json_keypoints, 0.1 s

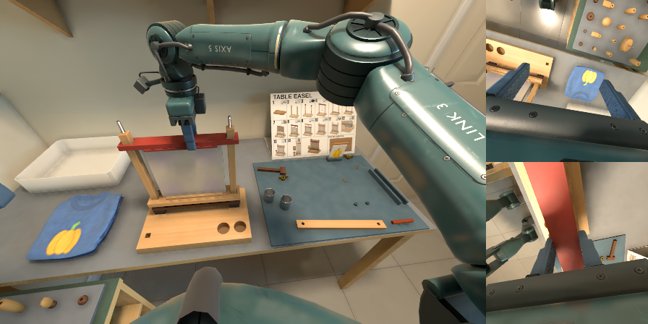R 514 47 312, 0 0 -100, 100 -8 0, 35. L 290 300 409, 0 0 -100, 0 100 0, 110. Base. Camera 112 -14 577, 74 -13 -66, -17 -99 0
{"right": {"points": [513.7, 46.4, 431.9, 486.1, 48.6, 311.9, 541.3, 44.4, 311.9]}, "left": {"points": [290.1, 300.4, 529.2, 290.1, 365.3, 409.2, 290.3, 235.3, 409.2]}, "base": [0.0, 0.0, 0.000]}

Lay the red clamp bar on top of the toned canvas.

{"right": {"points": [513.6, 46.5, 431.0, 480.1, 49.1, 311.0, 547.2, 44.1, 311.0]}, "left": {"points": [290.3, 300.4, 529.2, 290.2, 365.4, 409.1, 290.4, 235.4, 409.2]}, "base": [0.1, 0.0, 0.000]}
